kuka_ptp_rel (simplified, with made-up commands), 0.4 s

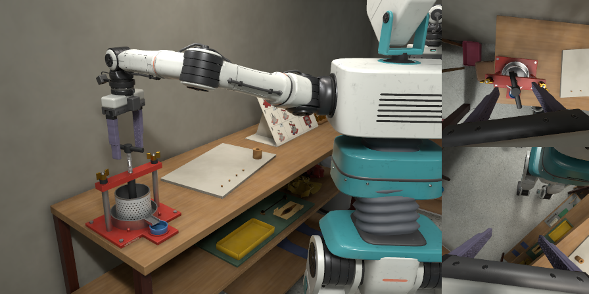R joints 122 50 -89 115 -60 104 -110, 350 -200 351, 0 0 -100, 0 100 0, 128. L joints 62 130 -74 80 -72 88 18, 73 727 243, 0 0 -100, 92 -39 0, 90. Torso joints 391. Base. Camera -948 401 645, 93 5 -36, 6 -100 0

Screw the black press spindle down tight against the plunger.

R: PTP_REL {A1 0.02, A2 0.05, A3 0.01, A4 0.05, A5 0.01, A6 0.00, A7 0.01}
L: PTP_REL {A1 -0.07, A2 -0.02, A3 0.02, A4 -0.11, A5 0.05, A6 0.11, A7 0.00}
L: GRIP(50.1)
